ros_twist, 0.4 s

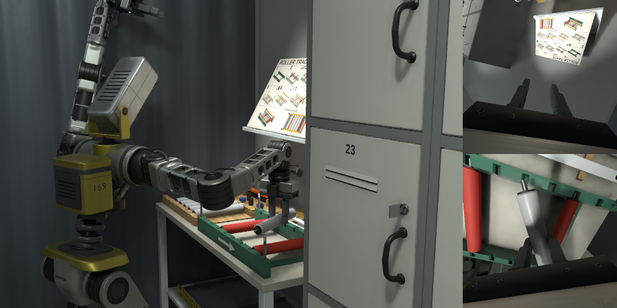R 260 -515 108, 1 0 -100, 6 -100 0, 31. L 312 43 757, 40 -87 -28, 88 45 -13, 41. Camera -980 -1346 551, 76 62 -16, 63 -78 -1

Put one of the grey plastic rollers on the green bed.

right_twist: {linear: {x: -0.081, y: -0.193, z: -0.057}, angular: {x: 0.01, y: 0.01, z: -0.98}}
right_gripper: {position: 0.000}
left_twist: {linear: {x: 0.000, y: 0.000, z: 0.000}, angular: {x: 0.00, y: 0.00, z: 0.00}}
left_gripper: {position: 0.041}
